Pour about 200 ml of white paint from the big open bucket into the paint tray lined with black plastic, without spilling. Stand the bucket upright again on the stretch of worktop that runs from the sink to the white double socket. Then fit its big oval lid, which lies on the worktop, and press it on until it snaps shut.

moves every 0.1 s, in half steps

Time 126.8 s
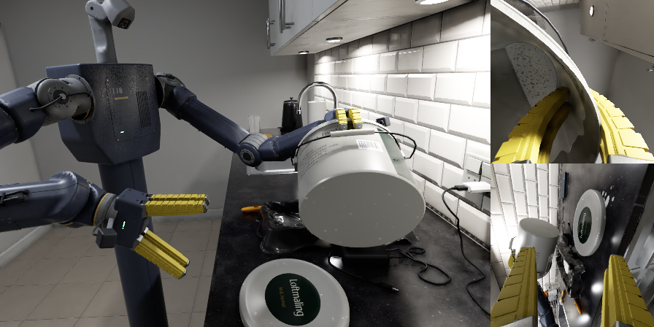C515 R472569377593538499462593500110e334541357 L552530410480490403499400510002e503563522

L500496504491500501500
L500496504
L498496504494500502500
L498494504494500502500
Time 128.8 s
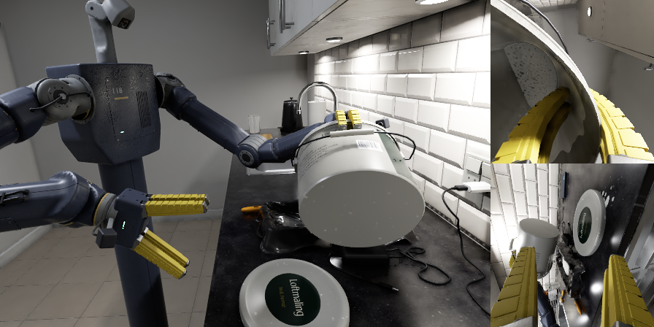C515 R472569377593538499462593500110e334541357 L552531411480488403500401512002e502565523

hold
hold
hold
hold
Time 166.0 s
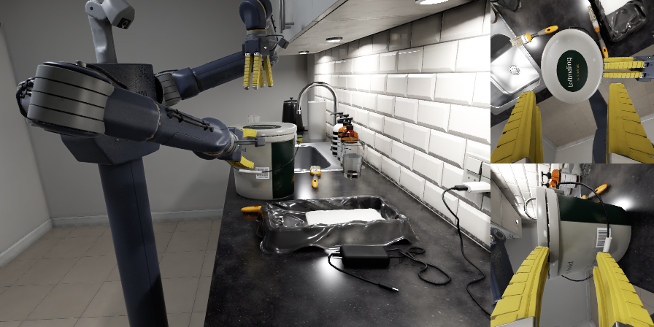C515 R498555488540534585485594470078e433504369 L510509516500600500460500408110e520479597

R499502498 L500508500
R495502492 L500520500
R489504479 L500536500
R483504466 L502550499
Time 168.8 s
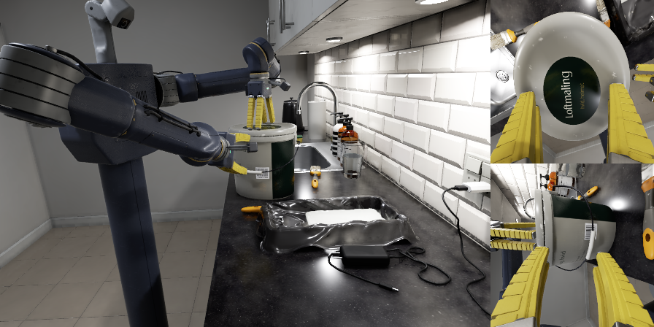C515 R492556478540534585485594469078e424498364 L510542515500600500460500408110e523500599

L501542502
L501544502
L501550502
L501552502
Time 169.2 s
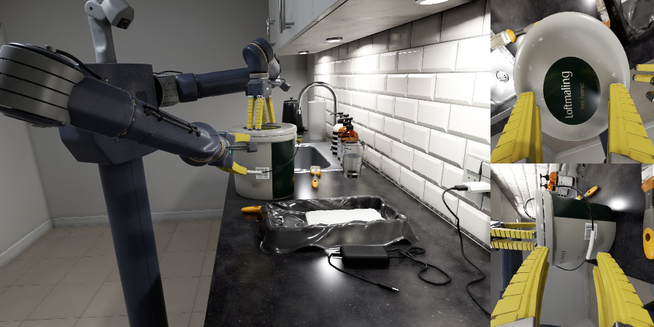C515 R492556478540534585485594469078e424498364 L510542515501600500460500408110e523501599

L503502501500500500500
hold
L502504499
hold
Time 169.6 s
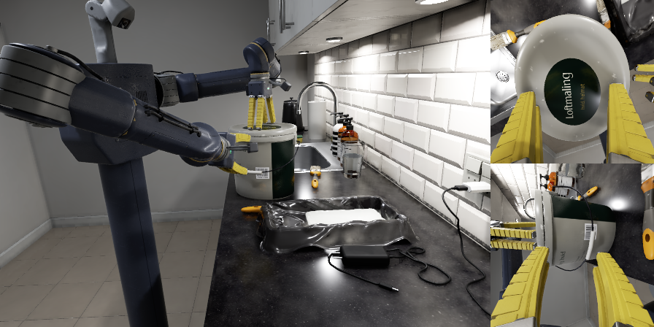C515 R493556478540534585485594469078e424498364 L511542515501600500460500408110e523500599

hold
hold
L497492499
L496482500
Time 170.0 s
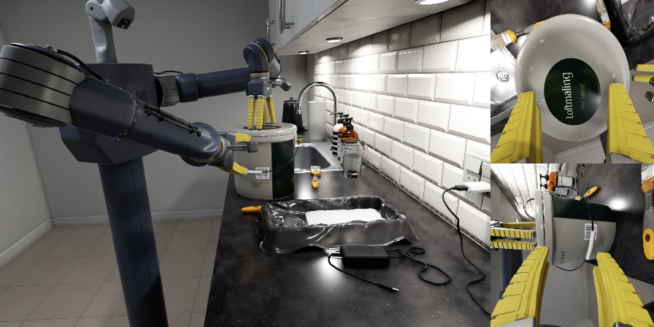C515 R493556478540534585485594469078e424498364 L511541515500600500460500408110e523500599

L493462500
L491446501
L488434500
L488430500501500502500
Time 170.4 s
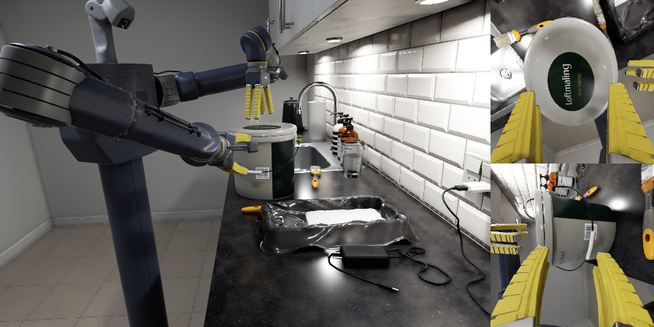C515 R493556478540534585485594469078e424498364 L509531515501600500460500408110e522493598

L489432502
L491440501
L491456501
L496474500
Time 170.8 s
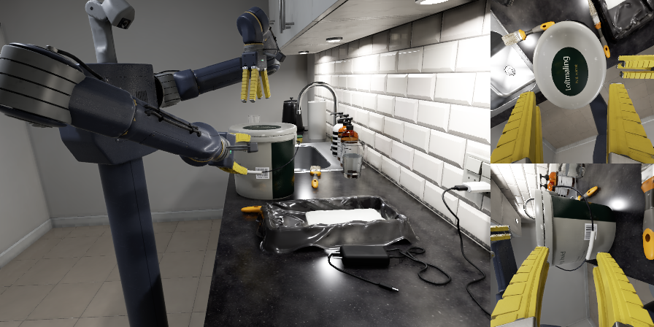C515 R493556478540534585485594469078e424498364 L507518515500600500460500408110e521485597

L498488501
hold
hold
hold
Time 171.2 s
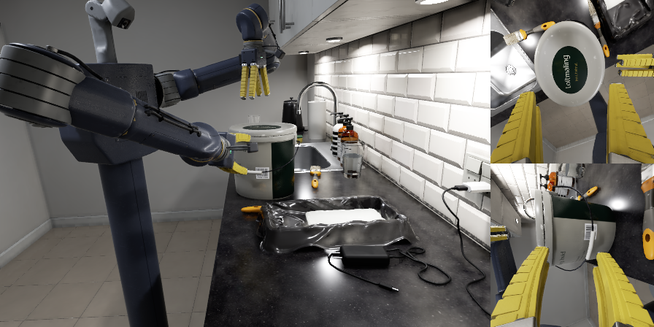C515 R493556478540534585485594469078e424498364 L506517516500600500460500408110e521484596

R496498493500500500532
R492496484
R486492471
R482488460
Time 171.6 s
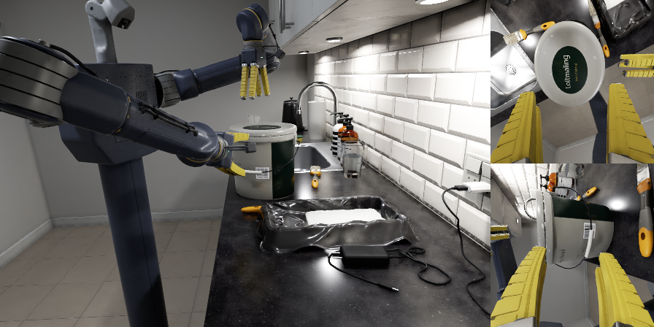C515 R491555474540534585485594469091e422495363 L506517516500600500460500408110e521484596

R477486453
R478488455
R486492466
R492496479
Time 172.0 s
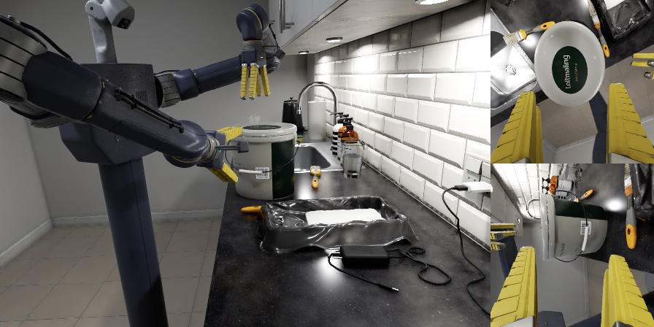C515 R487553466540534585485594469110e414488360 L506517516500600500460500408110e521484596

R495498492
hold
R500500500
hold
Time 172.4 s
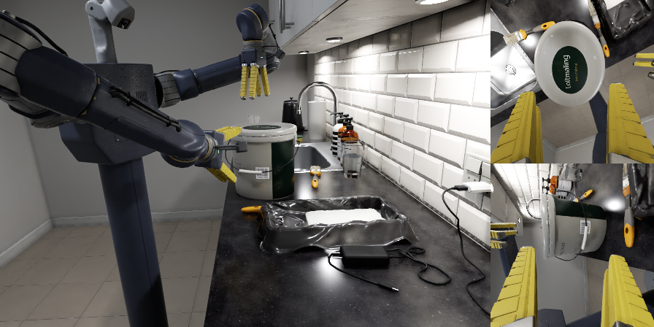C515 R486552464540534585485594469110e413486360 L506517516500600500460500408110e521484596

hold
hold
hold
hold
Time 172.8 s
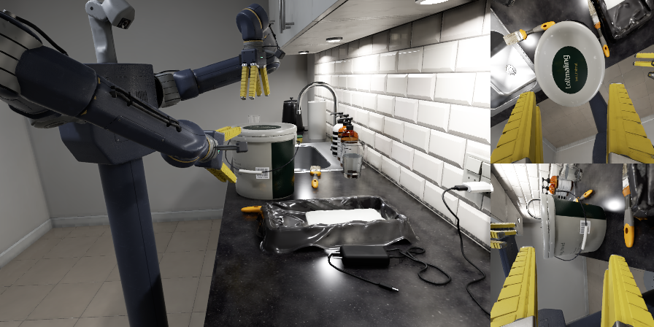C515 R486552464540534585485594469110e413486360 L506517516500600500460500408110e521484596

hold
hold
hold
hold
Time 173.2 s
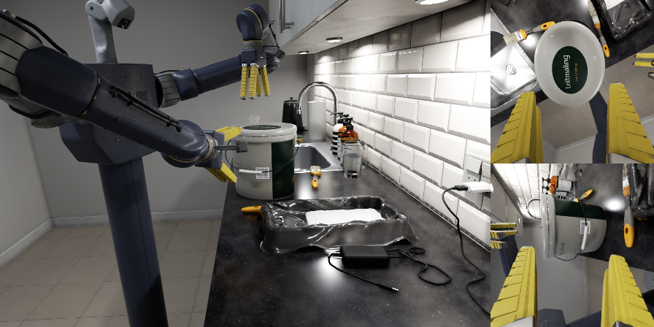C515 R486552464540534585485594469110e413486360 L506517516500600500460500408110e521484596

hold
hold
hold
hold
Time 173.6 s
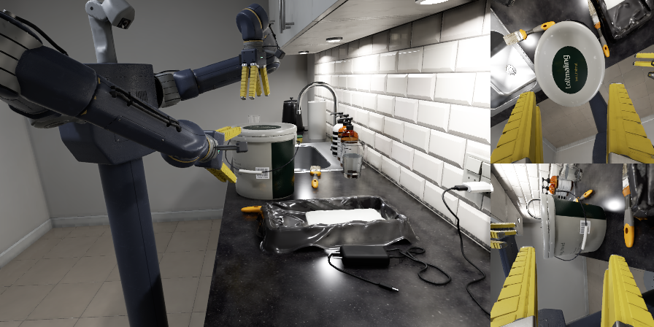C515 R486552464540534585485594469110e413486360 L506517516500600500460500408110e521484596

done
